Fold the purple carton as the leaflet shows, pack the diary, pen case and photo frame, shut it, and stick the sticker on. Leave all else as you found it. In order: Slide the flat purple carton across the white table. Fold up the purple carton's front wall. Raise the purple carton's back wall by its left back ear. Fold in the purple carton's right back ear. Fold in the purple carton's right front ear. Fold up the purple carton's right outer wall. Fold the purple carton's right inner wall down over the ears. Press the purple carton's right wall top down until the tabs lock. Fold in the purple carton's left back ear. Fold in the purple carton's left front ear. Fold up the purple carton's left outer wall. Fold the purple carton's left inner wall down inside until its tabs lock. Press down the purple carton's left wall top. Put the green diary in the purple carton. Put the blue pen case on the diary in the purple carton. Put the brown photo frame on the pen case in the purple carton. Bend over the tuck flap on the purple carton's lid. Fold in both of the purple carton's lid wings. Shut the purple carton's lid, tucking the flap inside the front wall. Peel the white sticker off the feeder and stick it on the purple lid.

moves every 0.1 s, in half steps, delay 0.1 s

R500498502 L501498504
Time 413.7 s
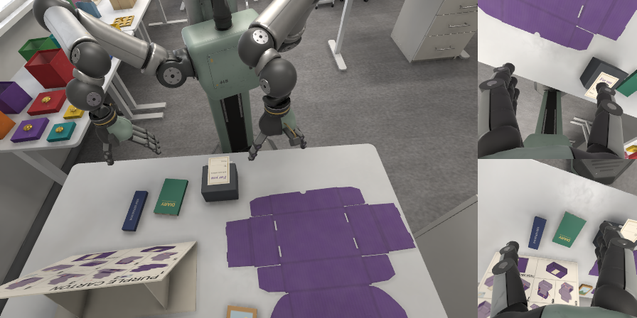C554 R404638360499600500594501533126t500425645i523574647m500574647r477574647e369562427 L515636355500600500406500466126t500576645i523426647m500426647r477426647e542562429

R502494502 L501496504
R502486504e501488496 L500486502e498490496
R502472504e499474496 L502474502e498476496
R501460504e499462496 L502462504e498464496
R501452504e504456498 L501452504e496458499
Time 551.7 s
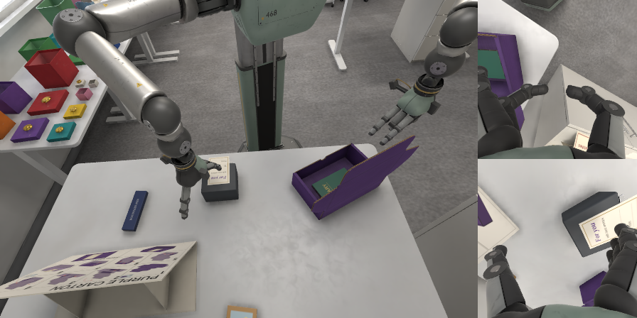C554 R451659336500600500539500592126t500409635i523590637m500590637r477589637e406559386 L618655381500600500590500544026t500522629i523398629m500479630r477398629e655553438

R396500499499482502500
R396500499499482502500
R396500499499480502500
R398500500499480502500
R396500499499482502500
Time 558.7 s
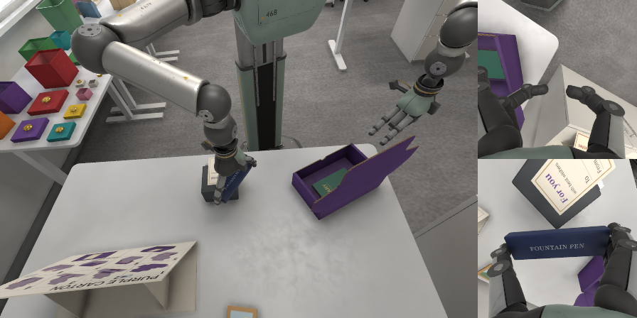C554 R486658341500600500560500580126t500416640i523582642m500582642r477581642e425560370 L618655381500600500590500544026t500522629i523398629m500479630r477398629e655553438

R603494492500516500500e594490451
R605494493501518498500e598490459
R604496495501518498500e599480466
R602494494498516499500e604484471
R602492494498516499500
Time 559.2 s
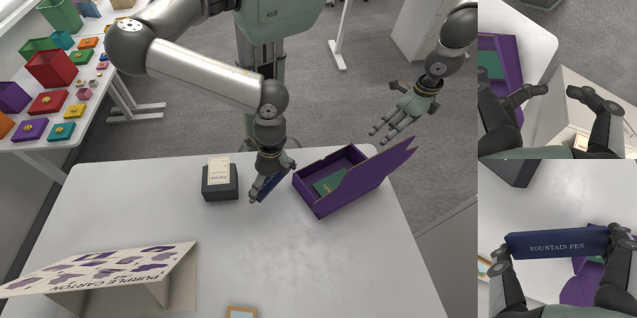C554 R514657338499600500572501570126t500416640i523582642m500582642r477581642e451556360 L618655381500600500590500544026t500522629i523398629m500479630r477398629e655553438

R603496497500518500500
R601500502500518500500
R600504517501518498500e599512495
R598508529501518498500t500520508m500487506e597496503
R595512536498516499500e599502508
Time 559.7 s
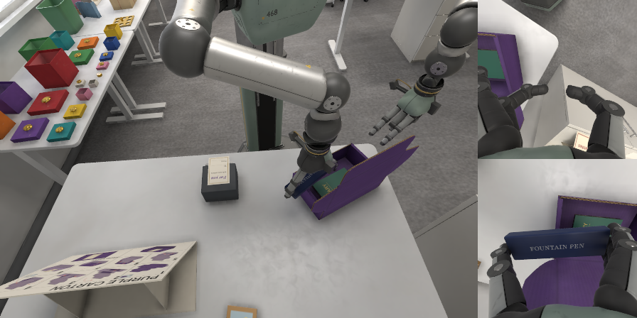C554 R542658340500600500583500556126t500416640i523582642m500582642r477581642e477557357 L618655381500600500590500544026t500522629i523398629m500479630r477398629e655553438

R595512538498516499500e591512512
R595512538501516498500
R587512536501516498500
R553506523
R514500509498504499500
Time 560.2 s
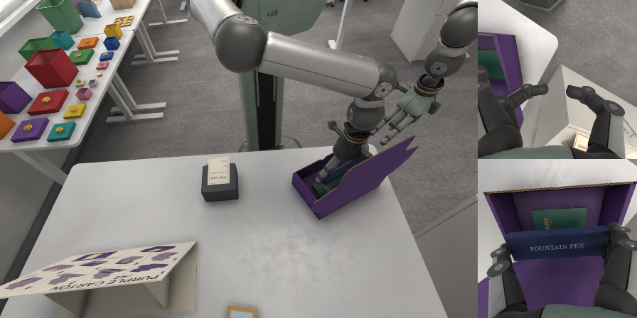C554 R565661348500600500589500545126t500416640i523582642m500582642r477581642e497561361 L618655381500600500590500544026t500522629i523398629m500479630r477398629e655553438

hold
hold
R497498501
hold
R497500501
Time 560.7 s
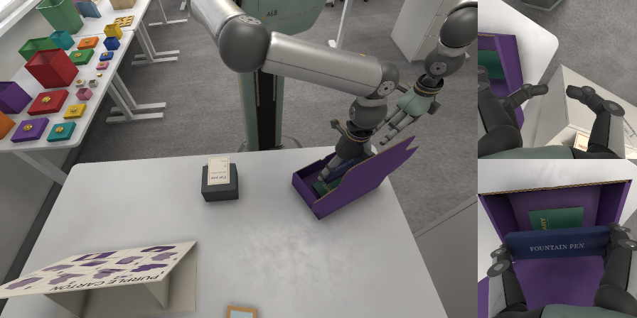C554 R565661348500600499590500544126t500416640i523582642m500582642r477581642e499561361 L618655381500600500590500544026t500522629i523398629m500479630r477398629e655553438

hold
hold
hold
R498522499
R499548497
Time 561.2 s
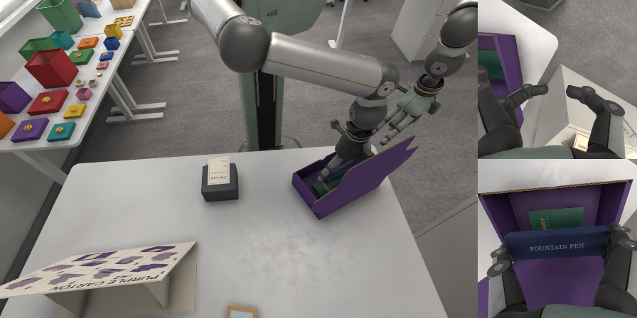C554 R565663348500600499590501544126t500416640i523582642m500582642r477581642e499563361 L618655381500600500590500544026t500522629i523398629m500479630r477398629e655553438

R499562497
R499558496
R499556496
R499550497
R500538500
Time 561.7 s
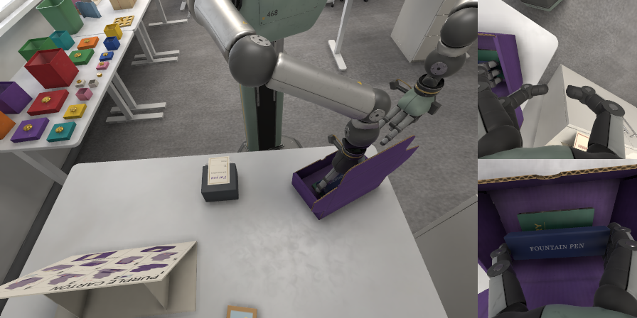C554 R565680347499600500590501544126t500416640i523582642m500582642r477581642e503573363 L618655381500600500590500544026t500522629i523398629m500479630r477398629e655553438

R497522501501500498500
R497516501
R497514501e511504504
R497508501e509504503
R497502501e506504502
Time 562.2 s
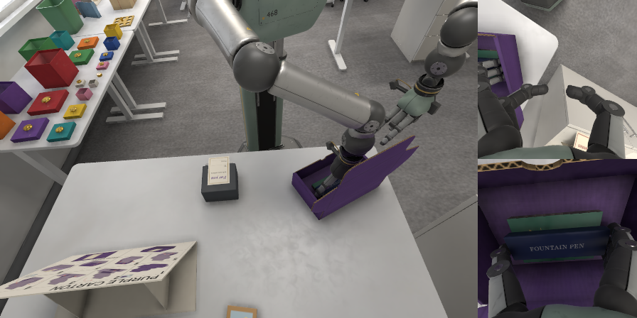C554 R565684346500600500590500544126t500416640i523582642m500582642r477581642e504576364 L618655381500600500590500544026t500522629i523398629m500479630r477398629e655553438

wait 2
Rt500515507i500491504m500490504r500494503
Rt500505502i500497501m500497501r500498501
Rt500499500i500501500m500501500r500501500
Rm500501500
Rt500500499i500501499m500501499r500501499
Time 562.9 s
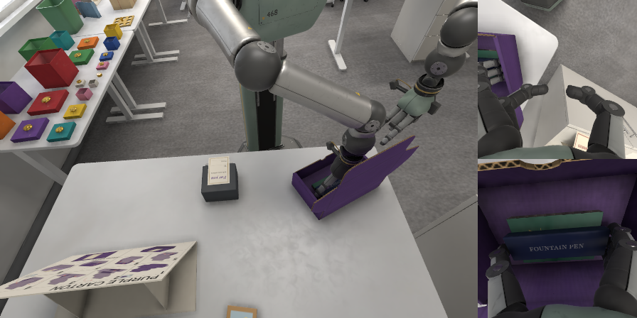C554 R565685346499600500590501544126t500413638i523584641m500584641r477583641e504576364 L618655381500600500590500544026t500522629i523398629m500479630r477398629e655553438

Ri500501499
Rt500498498i500503497m500503497r500503497
Rt500496497i500504497m500504497r500505496
Rt500496497r500504497
Rt500498499i500503498m500503498r500502499
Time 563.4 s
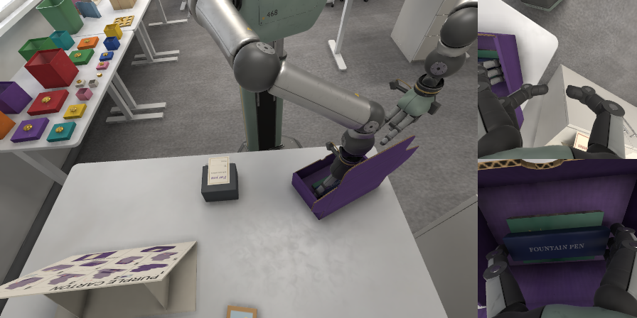C554 R565685346500600500590500544126t500411636i523587639m500587638r477586638e504576364 L618655381500600500590500544026t500522629i523398629m500479630r477398629e655553438

R497494501r500501500
R497470501r500501500
R497440503
R492412510
R482402515
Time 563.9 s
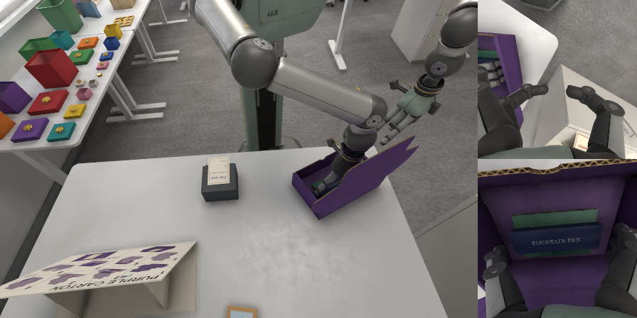C554 R565676347500600500590500544126t500410636i523589637m500589637r477588638e501569362 L618655381500600500590500544026t500522629i523398629m500479630r477398629e655553438

R459418502499500502500t500499500r500501500
R433448486
R411470470e423472483
R399482462e416478487
R395486460e410482491
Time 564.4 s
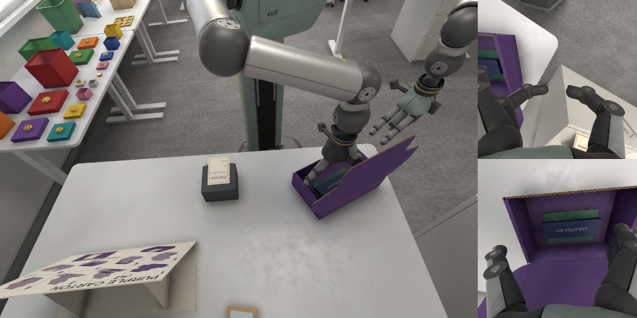C554 R550660344500600499590500544126t500409635i523589637m500589637r477589637e482559357 L618655381500600500590500544026t500522629i523398629m500479630r477398629e655553438

R395488462
R400488458500496500500
R400494453500494500500
R403498450499492502500
R402500448499492502500e443490509
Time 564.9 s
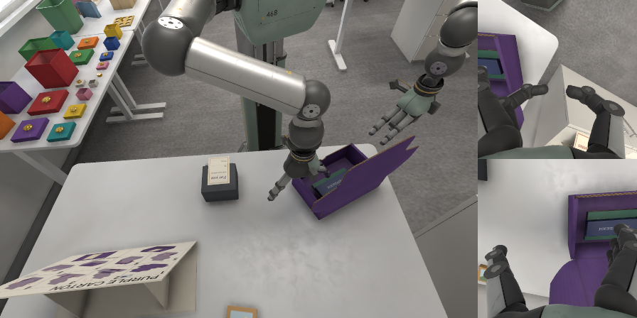C554 R522658332500600500588500547126t500409635i523589637m500589637r477589637e458556358 L618655381500600500590500544026t500522629i523398629m500479630r477398629e655553438

R402498448500492500500
R404496447500490500500
R416500438499488502500
R430502424499484502500
R447502411500480500500
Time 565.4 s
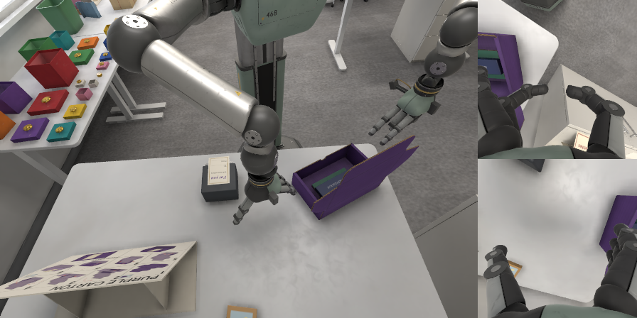C554 R499658319500600500584500554126t500409635i523589637m500589637r477589637e448555361 L618655381500600500590500544026t500522629i523398629m500479630r477398629e655553438

R460502411500480500500
R476500443497488501500
hold
hold
hold
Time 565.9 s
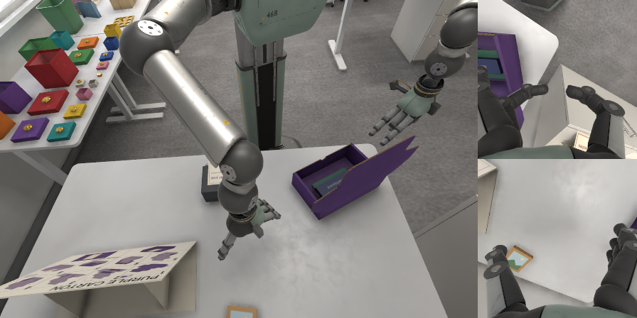C554 R490659301500600500576500565126t500409635i523589637m500589637r477589637e453557359 L618655381500600500590500544026t500522629i523398629m500479630r477398629e655553438

hold
hold
R499500504
R494498506 L497500501 B501499502
R490498511500502500500 L495498502500502500500 B503498505
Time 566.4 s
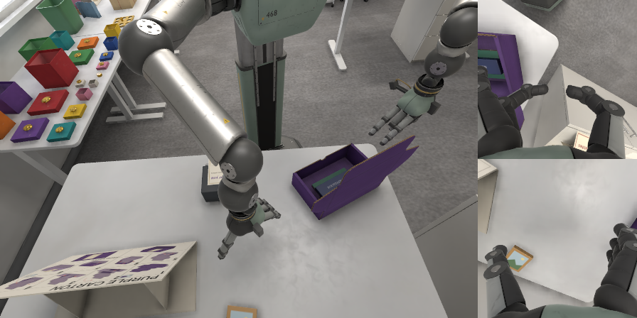C554 R490659301500600500576500565126t500409635i523589637m500589637r477589637e453557359 L618655381500600500590500544026t500522629i523398629m500479630r477398629e655553438

R484498515500504500500 L491498501500504500500 B504497508
R479500518500504500500e483494505 L489498500500504500500 B505496509
R474498522500504500500 L489498500500504500500 B506494511
R470496527500506500500 L487498501500506500500 B507493514
R467498530500508500500 L483500500500508500500 B508493516
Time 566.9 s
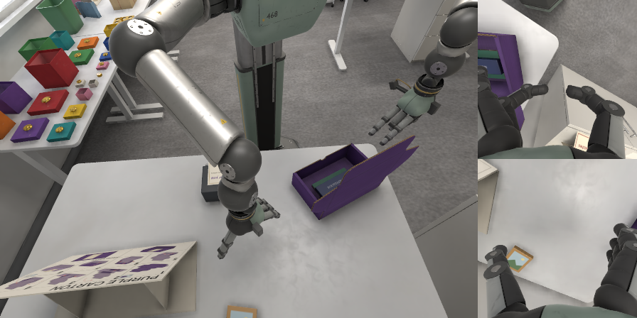C554 R489659302499600500576501565126t500409635i523589637m500589637r477589637e449555356 L618655381500600500590500544026t500522629i523398629m500479630r477398629e654553438

R463498532500508500500 L483498500500508500500 B509493518
R460498533500508500500 L484498502500508500500 B510492519
R458498536500508500500 L482500501500508500500 B511491521
R456498539500508500500 L480500500500508500500 B511490521
R453498542501508498500 L478498500500510500500 B511490522
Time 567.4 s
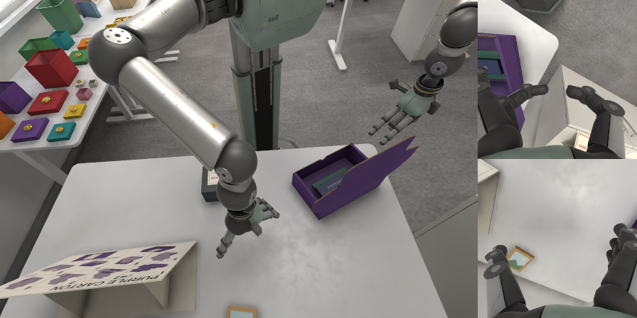C554 R489659302500600499577501564126t500409635i523589637m500589637r477589637e442555349 L618655381500600500590500544026t500522629i523398629m500479630r477398629e653553438

R452498543501510498500 L477498502500510500500 B512490523
R453496543500510500500 L477498501500510500500 B512489524
R455496542502510501500e456498522 L480500498500508500500 B512489524
R453498542502510501500 L479500500500508500500 B512490523
R454498543500510500500 L481498501499510502500 B512490523
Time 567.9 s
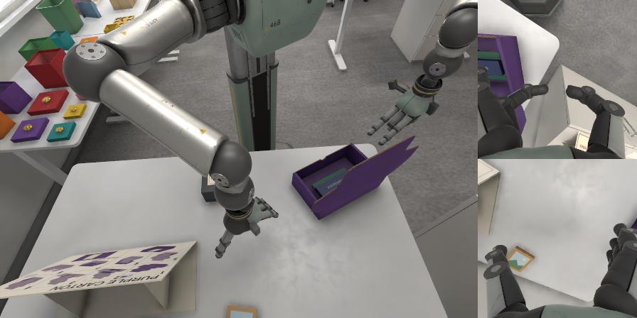C554 R488659302500600500577500564126t500409635i523589637m500589637r477589637e433556339 L617655381500600500590500544026t500522629i523398629m500479630r477398629e652553438

R456498541500508500500 L481498500499510502500 B512490522
R456498539500508500500 L480498502498508499500 B511491522
R460498536500508500500 L480500501498508499500 B510491520
R462498535499508502500 L484500501500508500500 B510491519
R464496533499508502500 L486498502500508500500 B509492517
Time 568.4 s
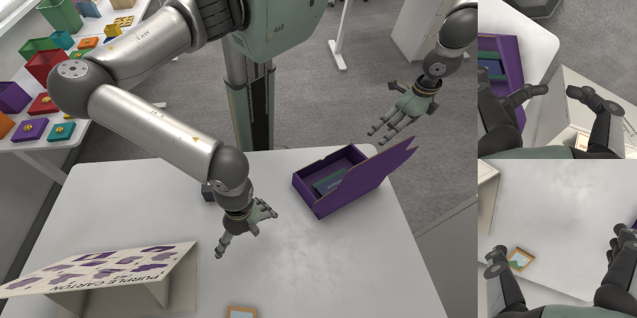C554 R488659302500600500577500564126t500409635i523589637m500589637r477589637e429559334 L617655381500600499590500544026t500522629i523398629m500479630r477398629e651553439

R470498528500506500500 L487498501500506500500 B508494515
R475498526500504500500 L489498502500504500500 B507494514
R480496523500504500500 L492498504500504500500 B506495512
R482498516500504500500 L493500502500504500500 B504496509
R486498514 L493498502 B503497506
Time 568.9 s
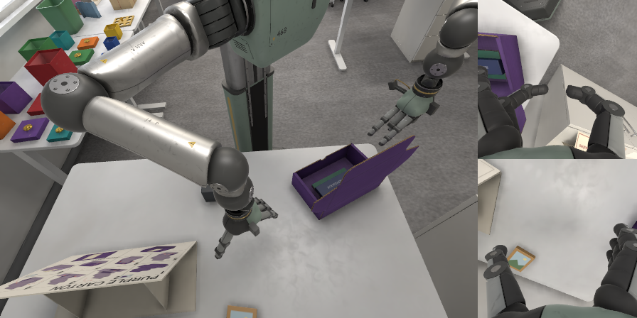C554 R489659302500600499577500564126t500409635i523589637m500589637r477589637e426562329 L617655381500600500590500544026t500522629i523398629m500479630r477398629e650552439

R491498511502502501500 B502498504
hold
R500498503500500500500
hold
hold
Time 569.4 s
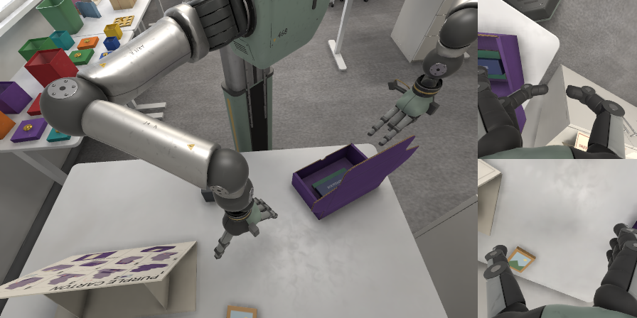C554 R488659302500600500577500564126t500409635i523589637m500589637r477589637e426563328 L617655381500600500590500544026t500522629i523398629m500479630r477398629e650552439

L499500502500502500500
hold
hold
hold
R498500480500514500500t500507504i500497502m500497502r500494503
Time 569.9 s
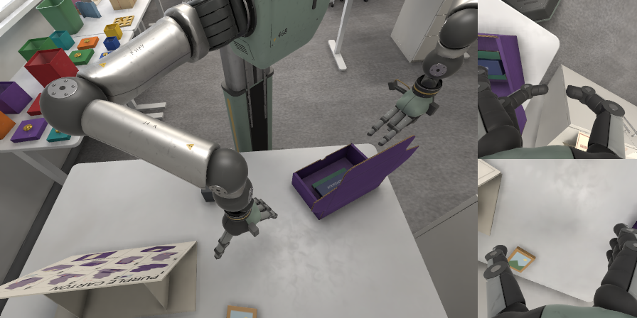C554 R488659302500600500577500564126t500409635i523589637m500589637r477589637e426563328 L617655381500600500590500543026t500522629i523398629m500479630r477398629e650553439

R497504456500530500500t500510507i500493505m500493505r500490506
R495506447500536500500t500513508i500490507m500490507r500488508
R495506447500534500500t500513507i500488507m500489507r500488507
R495504447498534499500t500513504i500488505m500488505r500488504
R495504447498534499500t500510502i500488503m500488503r500488502
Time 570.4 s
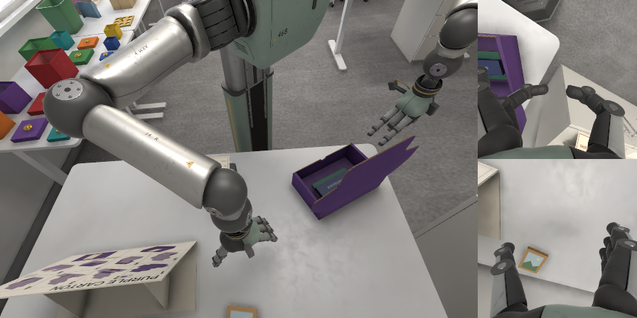C554 R487661289500600500591500541126t500422644i523578644m500579644r477576646e431562325 L617655380500600500590500543026t500522629i523398629m500479630r477398629e650553439

R495506449500534500500i500490502m500489502r500489501
R496506448500536500500t500500501i500491501m500491501r500494500
R496506448500534500500t500499500r500496500
R495504447497534500500t500502500i500495500m500495500r500496500
R495506449497534500500t500507500i500496500m500496500e535496482
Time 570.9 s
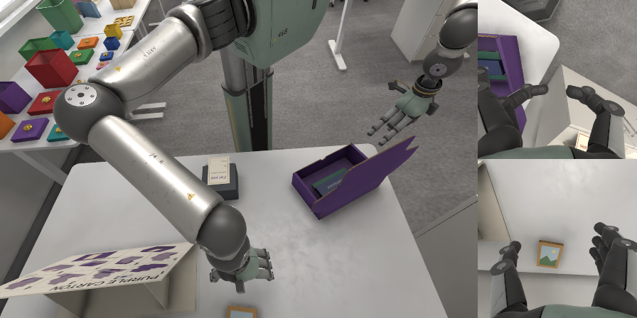C554 R485663274500600501600500510118t500428645i523564647m500564647r477563647e438562320 L617655381500600500590500543026t500522629i523398629m500479630r477398629e650553439

R495508447500534500500t500509500e543496479
R492518437500524500500t500506501i500497500m500497500r500497500
R490532427500512500500t500499500i500499500m500499500r500500499
R489544422t500501499e581542470
R491544426t500503500i500498500m500498500r500499500e588550474
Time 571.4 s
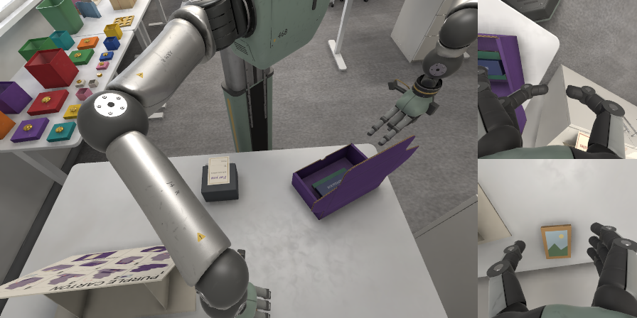C554 R483668259500600501599500488107t500436646i523560647m500560647r477559647e449563315 L617655381500600500590500543026t500522629i523398629m500479630r477398629e650553439

R493530455t500514501i500493501m500493501r500493501e564532485
Rt500502500i500501500m500501500r500500501
Rt500499499i500502500m500502500r500502500
hold
hold
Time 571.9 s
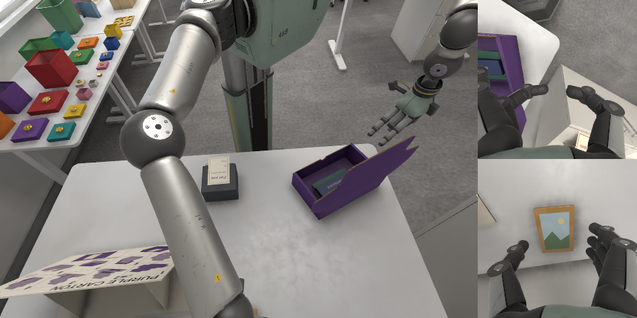C554 R481674248500600500599500488101t500440646i523559647m500559647r477559647e461569312 L617655381500600500590500543026t500522629i523398629m500479630r477398629e650552439

hold
R498528499t500504500i500498500m500498500r500497500
R495552496i500499500m500499500r500499500
R496552499t500513501i500495501m500495501r500495501
R499538502t500501500i500499500m500498500r500498500
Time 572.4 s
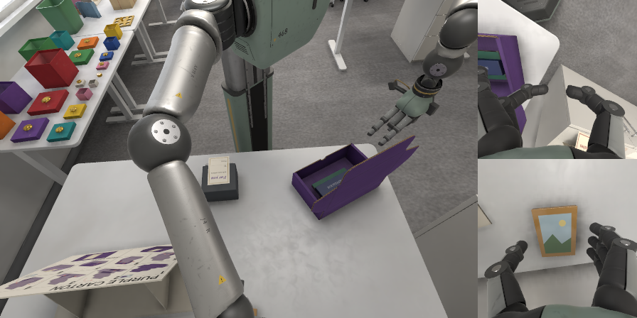C554 R481681247500600500599500488099t500442645i523558647m500558647r477558647e465575312 L617655381500600500590500543026t500522629i523398629m500479630r477398629e650552439

R499532504t500502500i500498500r500498500
R499526504t500510500i500494500m500494500r500494500
R499514504t500498499i500500499m500500499r500500499
Rt500503500i500498500m500498500r500498500
Ri500498500m500499500
